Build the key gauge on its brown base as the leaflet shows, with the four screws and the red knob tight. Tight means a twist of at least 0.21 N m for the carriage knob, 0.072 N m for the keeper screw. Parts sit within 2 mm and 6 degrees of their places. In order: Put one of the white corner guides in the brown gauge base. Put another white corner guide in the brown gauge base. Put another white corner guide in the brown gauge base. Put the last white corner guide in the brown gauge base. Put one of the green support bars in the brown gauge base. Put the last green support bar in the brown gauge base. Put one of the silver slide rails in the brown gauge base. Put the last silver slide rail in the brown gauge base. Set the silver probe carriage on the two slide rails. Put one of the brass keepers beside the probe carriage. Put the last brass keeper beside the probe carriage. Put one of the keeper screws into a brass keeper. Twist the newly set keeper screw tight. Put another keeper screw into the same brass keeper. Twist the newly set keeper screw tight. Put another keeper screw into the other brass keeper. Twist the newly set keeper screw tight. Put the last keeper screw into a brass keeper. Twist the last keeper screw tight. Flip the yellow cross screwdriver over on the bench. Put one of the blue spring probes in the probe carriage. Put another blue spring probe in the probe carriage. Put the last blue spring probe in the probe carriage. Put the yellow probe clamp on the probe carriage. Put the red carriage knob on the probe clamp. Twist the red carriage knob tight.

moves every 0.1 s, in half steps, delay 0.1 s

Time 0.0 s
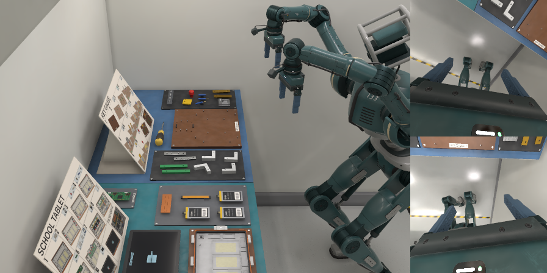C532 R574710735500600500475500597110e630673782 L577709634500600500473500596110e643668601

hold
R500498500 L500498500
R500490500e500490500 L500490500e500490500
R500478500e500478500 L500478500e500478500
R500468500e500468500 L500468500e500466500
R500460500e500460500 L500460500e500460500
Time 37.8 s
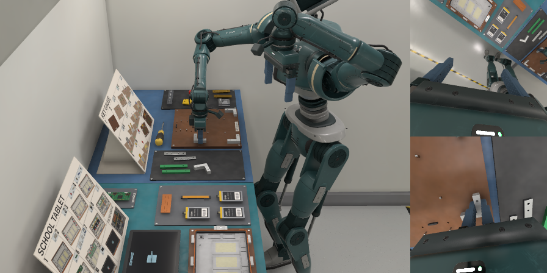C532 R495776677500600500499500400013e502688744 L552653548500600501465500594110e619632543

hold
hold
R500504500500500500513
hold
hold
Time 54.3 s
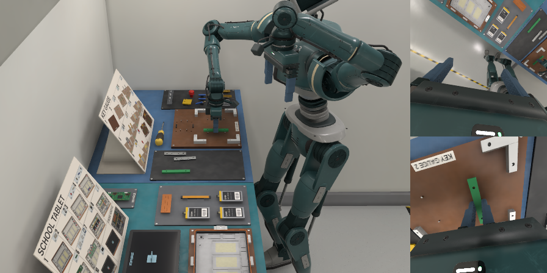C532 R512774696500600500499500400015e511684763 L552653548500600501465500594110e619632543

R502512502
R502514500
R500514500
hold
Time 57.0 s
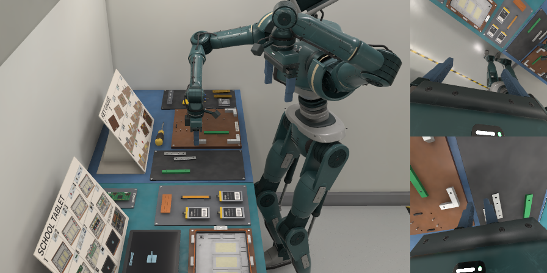C532 R490766659500600501501501400024e497686728 L552653548500600501465500594110e619632543

R448500411500498502500
R449500413500498502500
R450502411
R451506417
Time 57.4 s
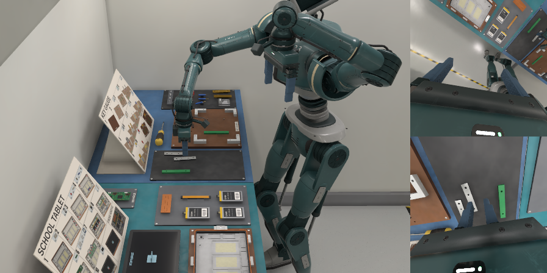C532 R479766640501600500503500400024e498688708 L552653548500600501465500594110e619632543

R465518443500498502500
R479528466
R489526487
R496518496
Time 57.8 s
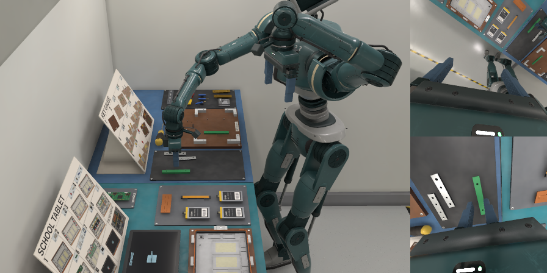C532 R472770627501600500504500400024e503692691 L552653548500600501465500594110e619632543

R498510500
hold
hold
hold
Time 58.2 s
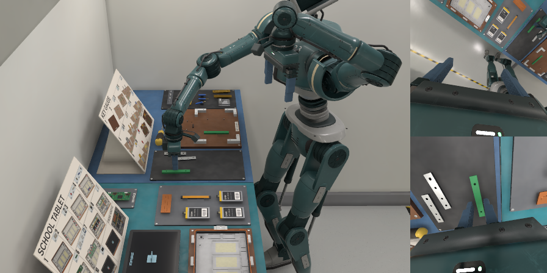C532 R471772626500600500504500400024e504693689 L552653548500600501465500594110e619632543

hold
R502512500500502500500
R502522498500506500500
R502530498
R500526498
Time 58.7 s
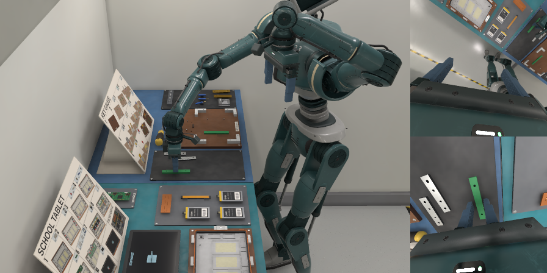C532 R471775626500600500501500400024e505695688 L552653548500600501465500594110e619632543

R502520500
R500510500
hold
hold
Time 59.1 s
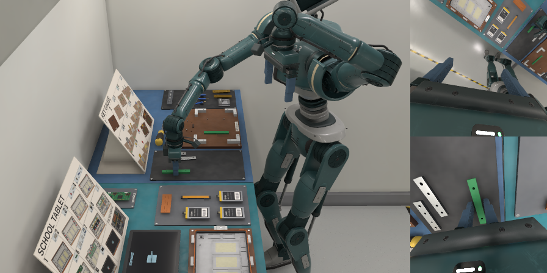C532 R471779626500600500501500400024e507697687 L552653548500600501465500594110e619632543

hold
R500500500500500500476
hold
hold
hold
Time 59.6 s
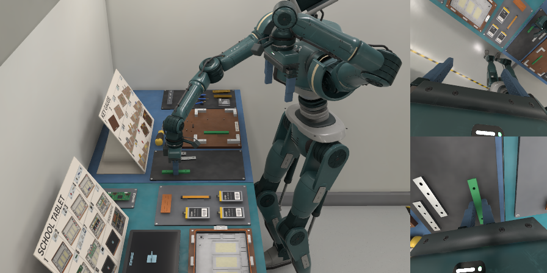C532 R471779626500600500501500400015e507697686 L552653548500600501465500594110e619632543

hold
hold
R500488500e494486501
R500474502
R503452510
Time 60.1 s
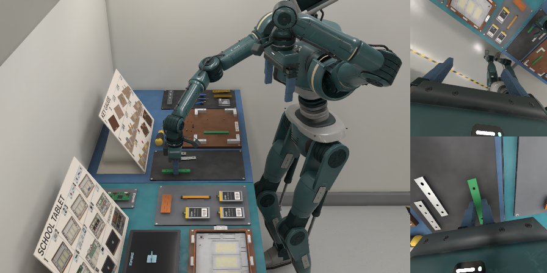C532 R471777626500600500501500400015e507696687 L552653548500600501465500594110e619632543

R510442525
R519454554
R533480583
R541496600e474482612
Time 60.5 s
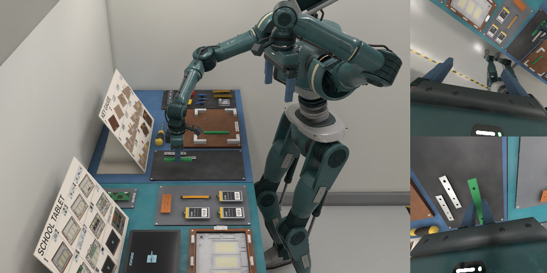C532 R475768634499600500501500400015e500690698 L552653548500600501465499594110e619632543

R541500602500502498500
R541500600
R541500600
R543500602
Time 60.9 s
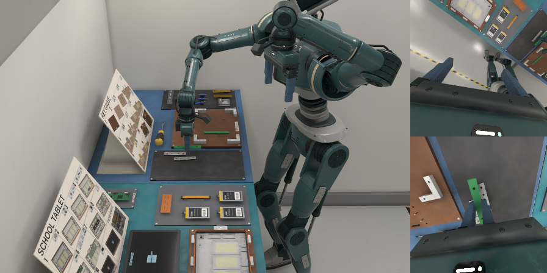C532 R483767655500600500500500400015e497687722 L552653548500600501465499594110e619632543

R541502600
R539502600
R541502600e528482589
R543500600
